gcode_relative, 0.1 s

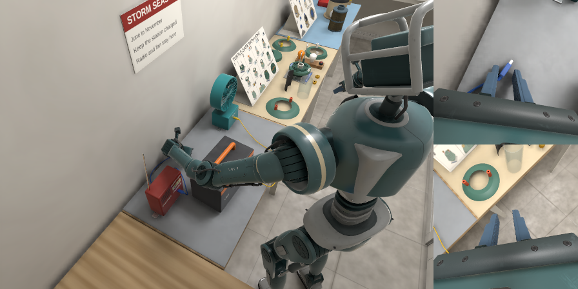R 481 -374 234, 57 4 -82, 7 -100 1, 26. L 593 373 20, 46 -42 -79, -68 -74 0, 26. Base. Camera -282 587 1053, 62 -26 -74, -40 -92 -1

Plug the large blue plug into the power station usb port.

T2 G91 G1 X0.4 Y-0.8 Z-2.9
